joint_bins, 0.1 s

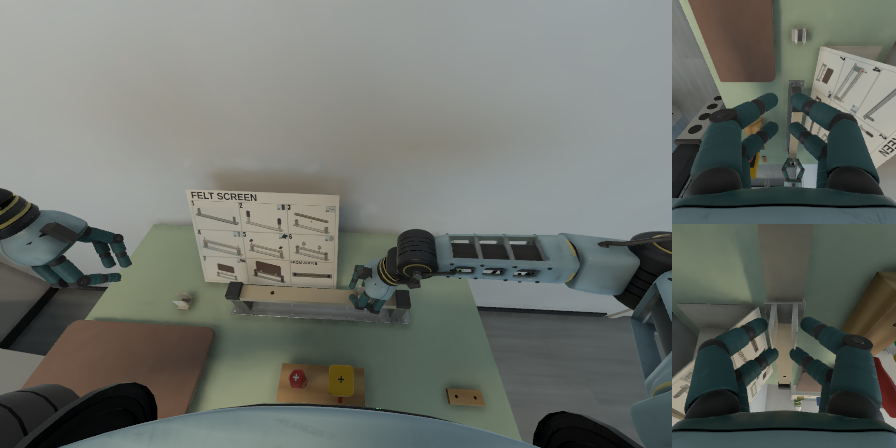R joints 77 46 -103 125 -110 55 81, 348 -42 139, 4 37 -93, -100 -1 -5, 33, tips 18 -25 130, 19 25 130, -19 14 128, -19 -14 128. L joints 109 111 -95 123 -78 102 14, 299 430 309, 0 -18 -98, 100 0 0, 12, tips 19 14 131, 19 -14 131, -19 -14 131, -19 14 131. Torso joints 766. Base. Camera 128 5 681, 63 3 -78, 5 -100 0

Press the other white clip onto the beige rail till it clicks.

128 128 128 128 128 128 128 79 128 128 128 128 128 128 128 128 128 128 127 128 128 128 128 128 128 128 128 28 128 128 128 128 128 128 128 128 128 128 128 128 128 128 128 128
